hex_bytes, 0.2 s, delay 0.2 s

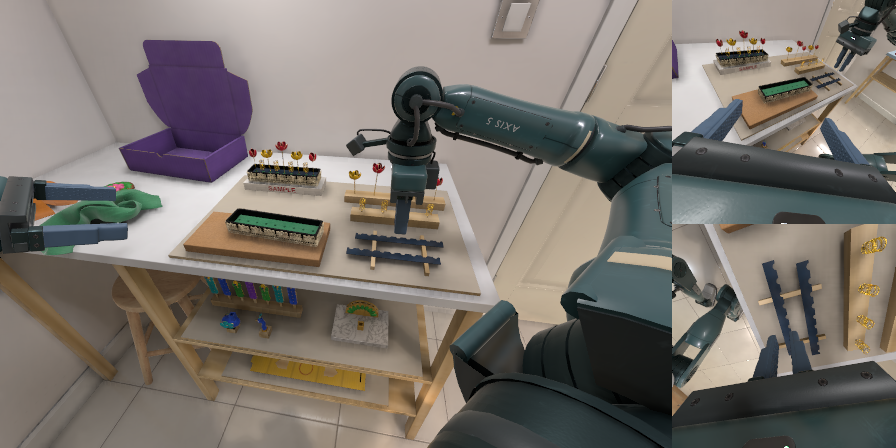R 115 285 383, 4 100 -1, 19 1 98, 17. L -317 212 312, 71 38 59, 63 0 -77, 110. Base. Head -35 37. Camera 1184, 0 60 80, 100 0 0

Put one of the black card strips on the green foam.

8037FF7D8800800800B53800800800800800800000800800800800800
